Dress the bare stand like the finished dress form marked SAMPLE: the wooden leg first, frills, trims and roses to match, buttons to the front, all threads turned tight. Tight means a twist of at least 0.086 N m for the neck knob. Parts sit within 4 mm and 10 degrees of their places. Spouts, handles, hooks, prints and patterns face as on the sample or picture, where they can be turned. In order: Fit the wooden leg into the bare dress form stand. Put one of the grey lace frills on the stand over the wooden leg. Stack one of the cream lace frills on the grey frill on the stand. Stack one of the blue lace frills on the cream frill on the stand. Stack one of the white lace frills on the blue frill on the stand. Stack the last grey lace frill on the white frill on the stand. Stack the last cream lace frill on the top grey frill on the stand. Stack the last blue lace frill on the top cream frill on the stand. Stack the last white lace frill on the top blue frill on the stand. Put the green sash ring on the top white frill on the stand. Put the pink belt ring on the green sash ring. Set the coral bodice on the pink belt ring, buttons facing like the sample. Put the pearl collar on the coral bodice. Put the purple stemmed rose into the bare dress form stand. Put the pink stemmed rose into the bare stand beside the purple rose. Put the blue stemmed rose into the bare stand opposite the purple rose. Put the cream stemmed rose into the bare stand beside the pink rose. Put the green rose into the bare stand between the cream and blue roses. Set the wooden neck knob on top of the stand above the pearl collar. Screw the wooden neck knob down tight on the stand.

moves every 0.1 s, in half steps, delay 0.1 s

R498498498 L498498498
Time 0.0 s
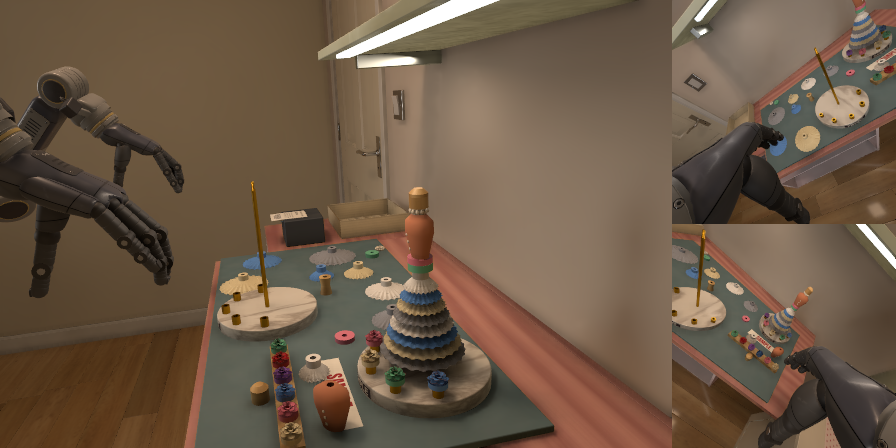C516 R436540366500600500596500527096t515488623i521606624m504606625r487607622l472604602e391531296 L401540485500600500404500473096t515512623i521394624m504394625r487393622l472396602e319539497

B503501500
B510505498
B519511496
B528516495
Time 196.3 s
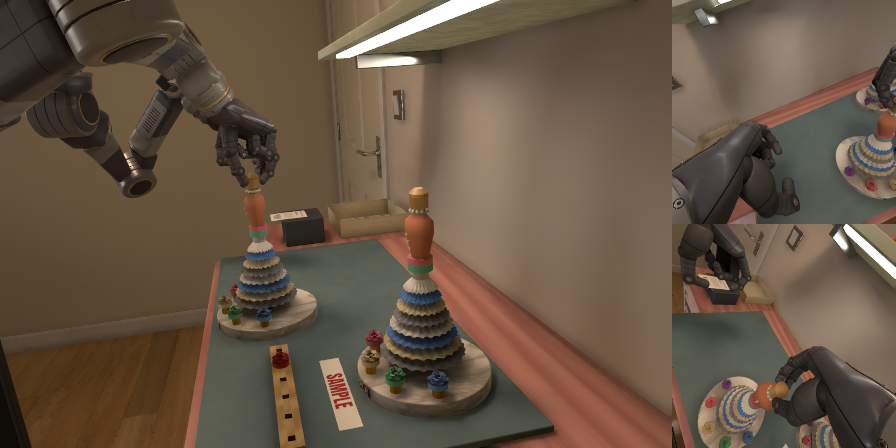C516 R460532453499600500579500562017t515531624i524563625m506562625r490541556l478542551e454477357 L446535507507594467402500481022t517479607i517428608m506456574r490460566l479461560e366540547

R498498502500606500500e508462616
R498498502498608500500
R500498502498610500500e498492617
R500496502498594500500
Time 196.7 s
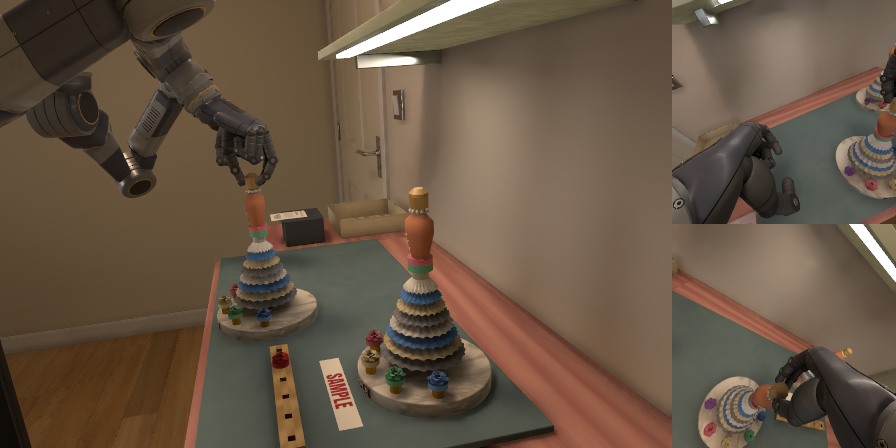C516 R460532454499600500599501486017t514531624i524563625m506562625r490543556l478542551e456469380 L445535507507594467402500481022t517479607i517428608m506456574r490460566l479461560e366540547

R498496500500550498500
hold
R500498498500502500500
hold
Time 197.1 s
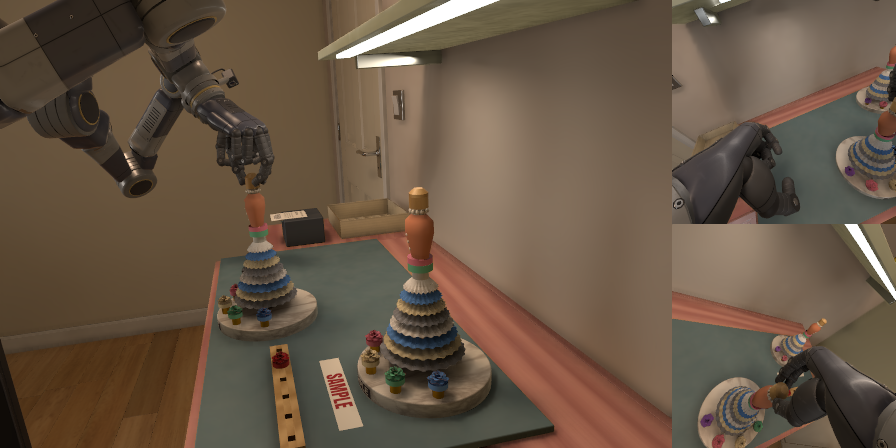C516 R460532454501600500589500455017t514531624i524563625m506562625r490543556l478542551e456470392 L445535507507594466402500480022t517479607i517428608m506456574r490460566l479461560e366540547

R500496500
Rt502509498i499496499m500497499
R500496500500498502500t500501500i500499500m500499500
R500496500500496502500t500499500i500501500m500501500
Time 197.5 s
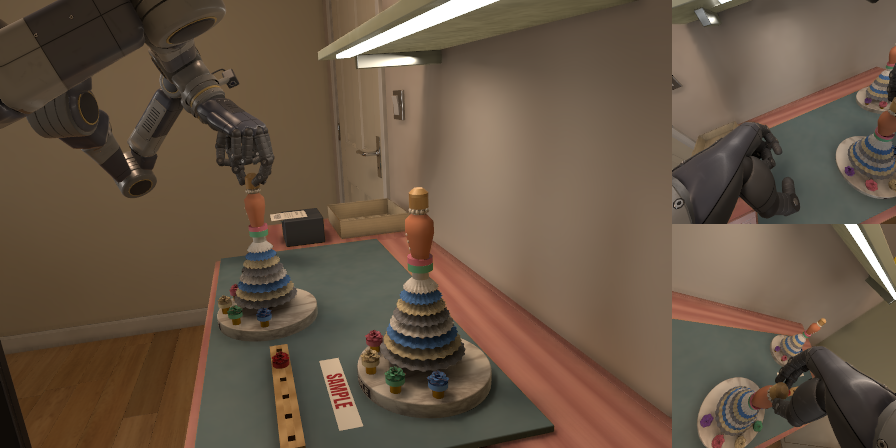C516 R460532454501600500589499455017t513530624i524563625m506562625r490543556l478542551e456470392 L445535508507594466402500480022t517479607i517428608m506456574r490460566l479461560e366540547

Rt500498500i500503500m500503500
R498498500500480500500t501497500i500504500m500504500
R498500498500438500500t501495500i500506500m500506500r500499501l500499501e502492445
R497500496500404502500t501494500i500506500m500507500r500499502e509512406
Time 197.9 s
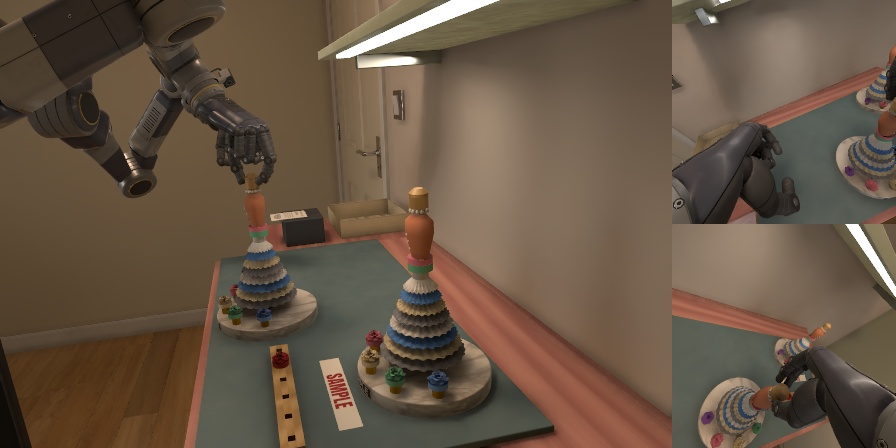C516 R460531454500600500595500468025t513527625i524567626m506566625r490543556l478542551e456470391 L445535508507594466402500480022t517479607i517428608m506456574r490460566l479461560e366540547

R497498492500392500500r500498506l501498505e510542387
R499500492502394500500t501498500r500499504l501499504e502552385
R499500496502398500500r500497504e493552392
R498498500500402500500r500498503l501499503
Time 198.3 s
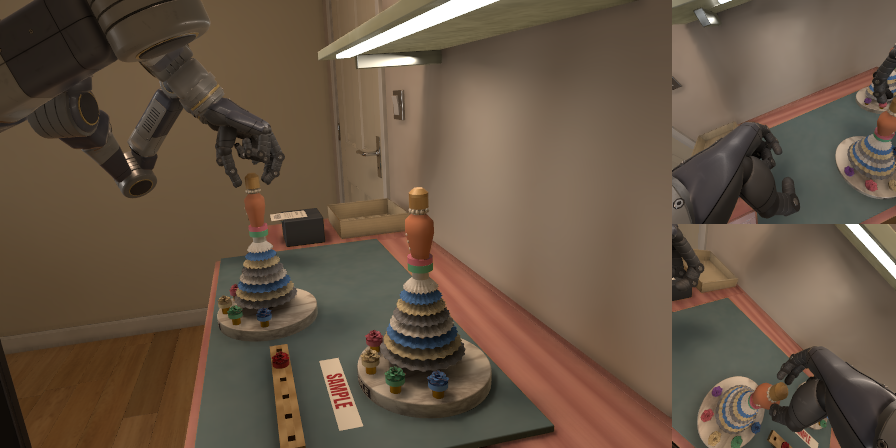C516 R460532453500600500589501545035t514522625i524572625m506572625r490541561l479540555e457476368 L445535507507594466402500481022t517479607i517428608m506456574r490460566l479461560e366540548

R498498500500408500500r500499503
R500498498502412500500l500499502e491562449
R500500498502414500500r500501502l500500502
R500500498500414500500
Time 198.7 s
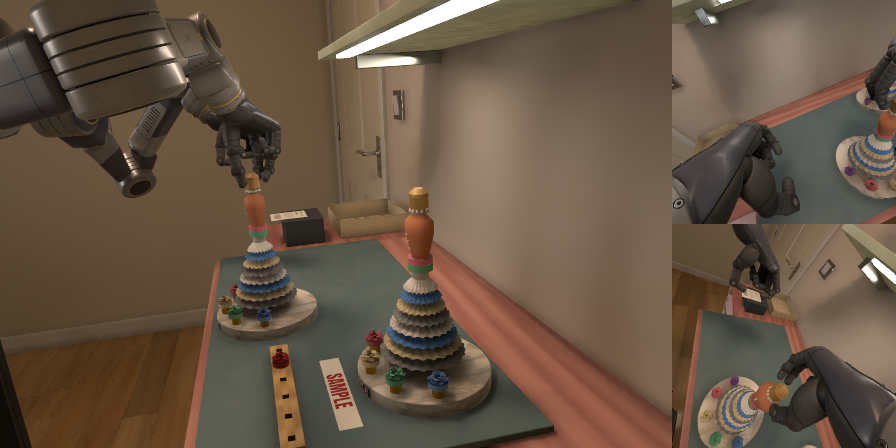C516 R460531454500600500539500592036t515521625i524572625m506572625r490539564l479539558e455488352 L445535507507594466402500481022t517479607i517428608m506456574r490460566l479461560e365540547

R500500498500412500500e510550515
R498500498500404500500e515534536
R498500498500398500500
R498498500502394500500
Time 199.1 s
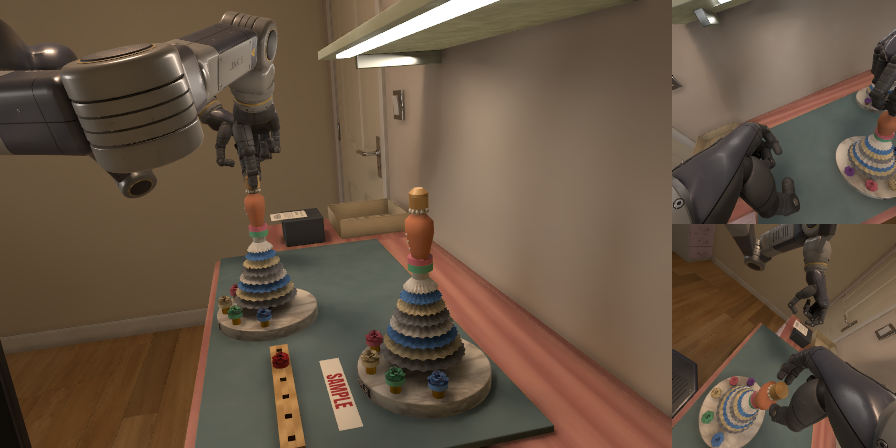C516 R460531453500600499471500596036t515521625i524572625m506572625r490540566l479539559e457499355 L445535507507594467402500480022t517479607i517428608m506456574r490460566l479461560e366540547

R498500500502392498500e523504594
R498500498500392498500
R498498498500400498500t500505500i500495500m500495500
R498498498500436500500t500506500e505484566
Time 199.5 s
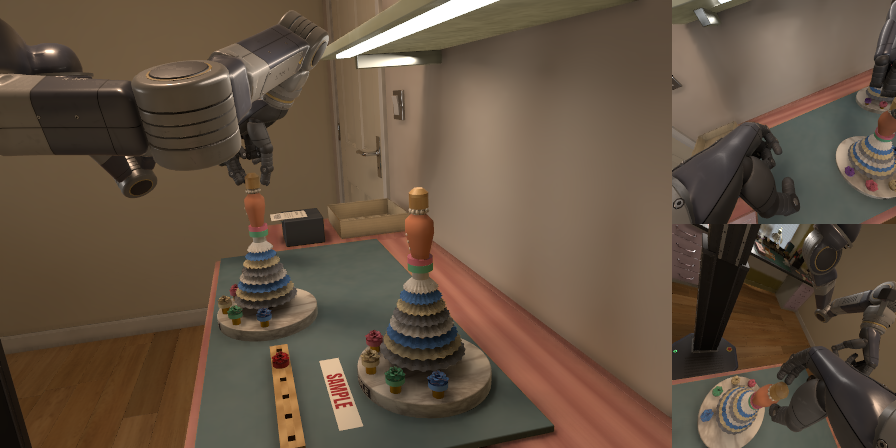C516 R460531454500600500410499544035t515522625i524572625m506572625r490540566l479539559e461501374 L446535507507594467402500480022t517479607i517428608m506456574r490460566l479461560e366540548

R498498498500476498500t500506500i500494500m500495500
R499500496500496498500t500506500i500494500m500494500
R499500494t500505500i500494500m500495500
Rt500505500i500499500m500494500
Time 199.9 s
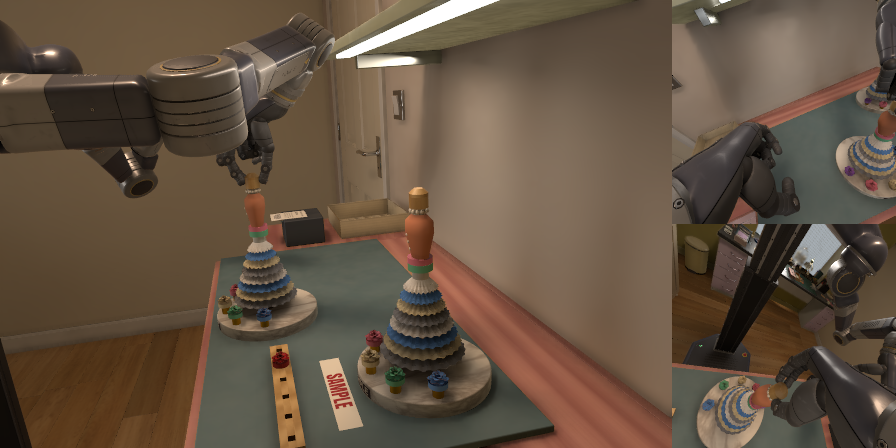C516 R460531454500600500403500526021t515529625i524565626m506565626r490540566l479539559e462499382 L445535507507594466402500481022t517479607i517428608m506456574r490460566l479461560e366540548

Rt501503499i500497499m500498499
Rt501509497i499495498m500496498r500500499l500501499
R500500498500508500500t502514496i499492498m500494497r500500497l501500497
R497500496500546500500t502515496m500493497l501500497
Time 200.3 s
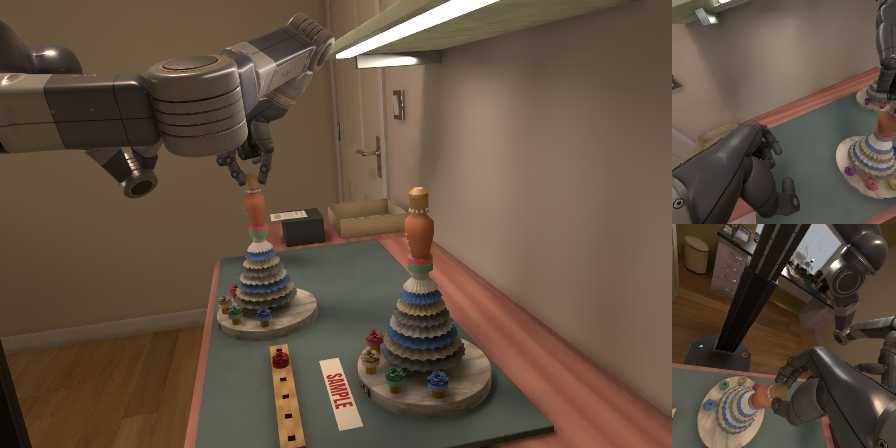C516 R460531454500600500404500527018t515530624i524563625m506563626r490540565l479539559e462500382 L445535508507594466402500480022t517479607i517428608m506456574r490460566l479461560e366540548

R497498496500588500500t501514496r500500497l501500497e492514414
R497498496500606500500i498493498r500500497
R497498496500608500500r500500497l500500498e478498402
R497498496502606500500r500500497l500500498
